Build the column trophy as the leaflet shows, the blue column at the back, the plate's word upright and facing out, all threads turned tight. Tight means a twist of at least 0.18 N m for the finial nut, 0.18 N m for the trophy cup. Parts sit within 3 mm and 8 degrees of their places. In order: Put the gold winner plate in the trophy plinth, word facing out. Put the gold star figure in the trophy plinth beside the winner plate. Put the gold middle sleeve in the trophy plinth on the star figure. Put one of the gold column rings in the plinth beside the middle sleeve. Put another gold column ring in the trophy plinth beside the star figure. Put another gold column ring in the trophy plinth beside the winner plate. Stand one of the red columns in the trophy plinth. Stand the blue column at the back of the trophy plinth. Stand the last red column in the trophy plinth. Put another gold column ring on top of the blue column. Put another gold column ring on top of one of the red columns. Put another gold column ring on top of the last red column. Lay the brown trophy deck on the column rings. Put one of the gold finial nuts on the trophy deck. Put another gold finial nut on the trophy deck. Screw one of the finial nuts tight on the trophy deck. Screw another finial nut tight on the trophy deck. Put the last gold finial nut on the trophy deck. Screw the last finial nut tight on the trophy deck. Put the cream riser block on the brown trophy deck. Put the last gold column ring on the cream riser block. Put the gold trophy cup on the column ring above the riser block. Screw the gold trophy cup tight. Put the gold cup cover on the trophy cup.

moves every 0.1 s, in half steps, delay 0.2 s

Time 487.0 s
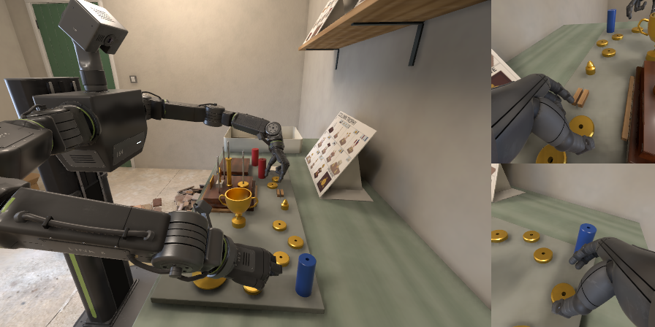C522 R500591339504587550600500492058t512504604i520574606m506574605r491534556l482533550e404531312 L524596454462586467435500576038t513496604i513426606m505463562r492466555l482467550e459545514

Lt500496500i500504500
Lt500496500i500504500
Lt500496500i500504500
Lt500496500i500505500
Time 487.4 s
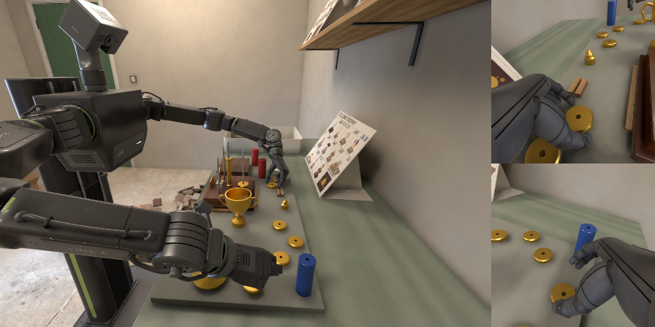C522 R500591339504587550600500493058t512504604i520574606m506574605r491534556l482533550e404531312 L524603454462586467435500576031t513490604i513430606m505463562r492466555l482467550e459549512

Lt500496500i500505500
Lt500496500i500505500
Lt499500500i500501500
Lt500496499i500506499m500500499
Lt500491499i500510498m500500497r500500498l501499498
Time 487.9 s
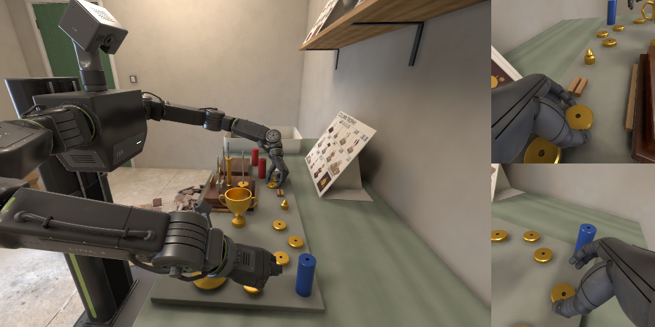C522 R500591339504587550600500493058t512504604i520574606m506574605r491534556l482533550e404531312 L524603454462586468435500576024t513486605i513435606m505463562r492466555l482467550e459549512

Lt501488498i501512497
Lt500490499i501510499m500500497r500500497
Lt500493499i501506499m500500497l500500498
Lt500494500i501505500r500500498
L496488501m500500498r500500498l500500498
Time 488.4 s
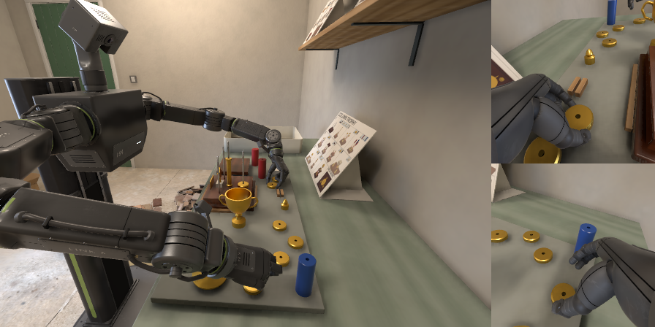C522 R500591339504587550600500493058t512504604i520574606m506574605r491534556l482533550e404531312 L524603454462586468435500576023t513486604i513437605m505463559r492466553l482466548e459549512

L494474502r500499498e502480508
L484450502i500506499
L469426502
L453402503
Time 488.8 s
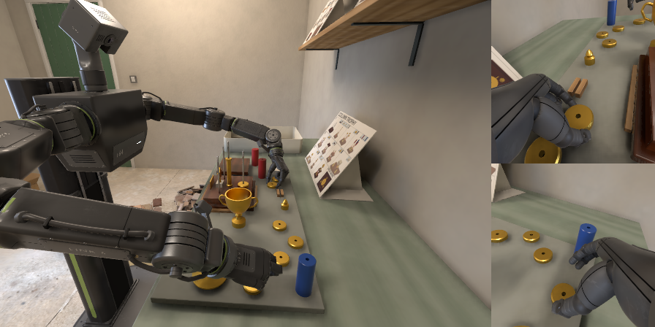C522 R500591339504587550600500493058t512504604i520574606m506574605r491534556l482533550e404531312 L523602453462586468435500576023t513486605i513436606m505463556r492466551l482466546e459549513

L440388502t500493499i500507499
L430382501t500491499i501508499m500500499r500499499l500499499e469432575
L423380501t500490498i501509498m500499498e469430569
L415384499t501489498i502511498r500499498l500499499e464430564
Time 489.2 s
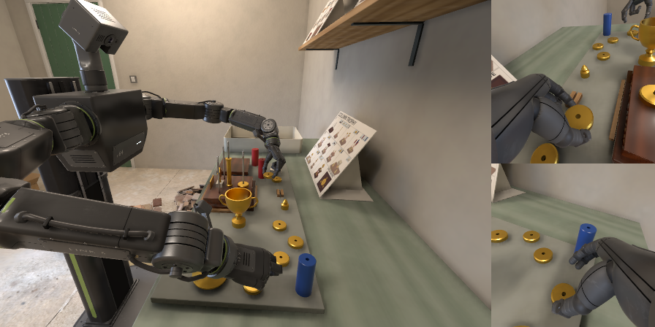C522 R500591339504587550600500493058t512504604i520574606m506574605r491534556l482533550e404531312 L518589453462587468435500576023t513486605i512437605m505463556r492465550l482466545e457541522

L408388497t501488498i501512498m500499498l500499499
L399398495r499499498
L390408493l500500499
L382422493
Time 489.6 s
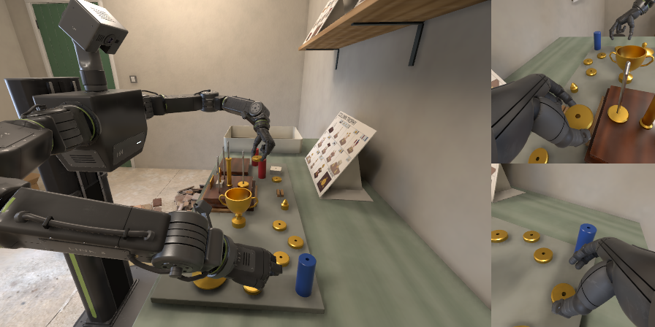C522 R500591339504587550600500493058t512504604i520574606m506574605r491534556l482533550e404531312 L506572453463587468434500575023t513485605i513437605m505462554r492464548l482465544e451530533

L380434494e451460549
L389450496
L406466497
L431484498
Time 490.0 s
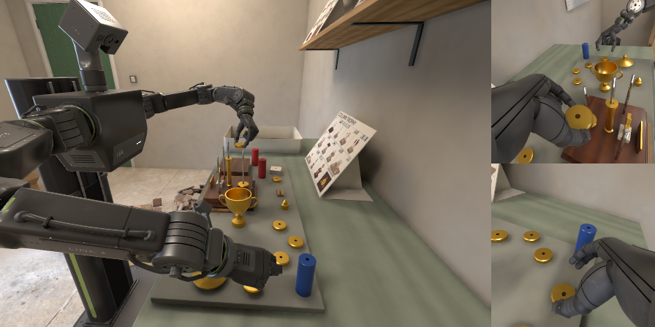C522 R500591339504587550600500493058t512504604i520574606m506574605r491534556l482533550e404531312 L489559452463587467434500575023t513485605i512437605m505462553r491464547l482465543e444523542

L456498500
hold
L488502501500500500500t501490498i502510498m500500499
Lt500493499i501507499
